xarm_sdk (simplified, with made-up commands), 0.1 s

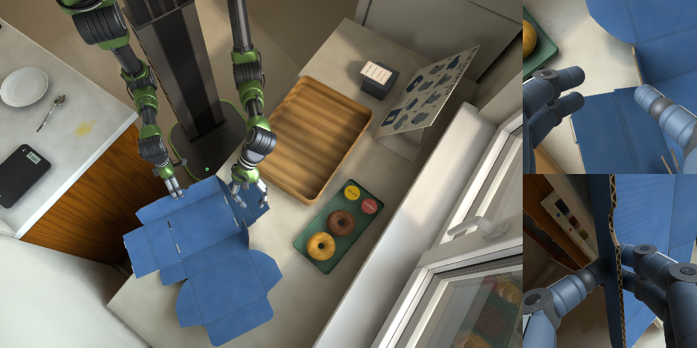R 450 -320 858, 71 -12 -70, 69 -11 72, 0, tips 0 -6 144, 12 8 146, -12 8 146. L 681 -123 995, 60 -23 -77, -50 -86 -14, 40, tips 0 29 146, 12 -28 146, -12 -28 146. Base. Camera 999 -258 2120, -32 18 -93, 56 83 -3
right.set_servo_cartesian([450.3, -319.8, 857.6, 134.2, 0.3, 80.5])
right.set_gripper_position(0)
right.move_thumb(0.0, -6.0, 144.0)
right.move_index(11.5, 8.0, 145.9)
right.move_middle(-11.5, 8.0, 145.8)
left.set_servo_cartesian([680.5, -122.9, 994.5, -170.0, -38.9, -36.5])
left.set_gripper_position(270)
left.move_thumb(0.0, 29.1, 145.7)
left.move_index(11.5, -28.1, 146.4)
left.move_middle(-11.5, -28.2, 146.4)
base.move(0.0, 0.0, 0.0)

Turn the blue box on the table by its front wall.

right.set_servo_cartesian([453.8, -280.9, 857.8, 134.2, -0.2, 72.0])
right.move_thumb(0.0, 15.0, 132.0)
right.move_index(11.5, -11.3, 136.3)
right.move_middle(-11.5, -11.0, 135.8)
left.set_gripper_position(271)
left.move_thumb(0.0, 29.0, 145.8)
left.move_index(11.5, -28.7, 146.5)
left.move_middle(-11.5, -28.8, 146.5)
